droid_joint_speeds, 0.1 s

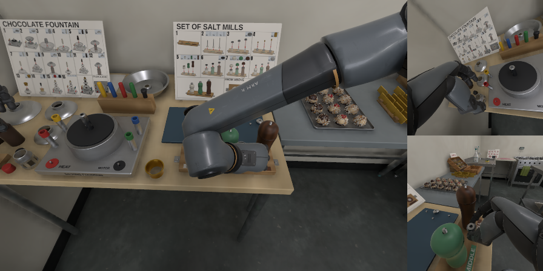R joints 109 40 -108 117 -103 101 23, 447 -123 960, 58 -8 -81, -10 -99 2, 10, tips 17 26 124, 25 61 125, 6 44 66, -13 40 59. L joints 55 134 -57 117 -81 53 -141, 444 444 1106, 0 1 -100, -89 -46 0, 56, tips 17 -10 124, 27 -83 125, 6 -83 124, -13 -40 66. Torso joints 642. Base. Head 0 49. Camera 129 0 1394, 66 0 -75, 0 -100 0

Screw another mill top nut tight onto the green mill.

[0.38, 0.09, -0.01, -0.03, 0.28, 0.11, -0.96, 1.00, 0.001, 0.016, -0.007, 0.000, 0.000, 0.000, 0.000, 0.010, -0.009, 0.000, 0.000, 0.000, -0.02, -0.02, 0.01, 0.00, -0.03, 0.00, 0.03, 0.42, 0.000, 0.000, 0.000, 0.000, 0.000, 0.000, 0.000, 0.000, 0.000, 0.000, 0.000, 0.000, 0.008, 0.000, 0.000, 0.00, 0.00, 0.00]
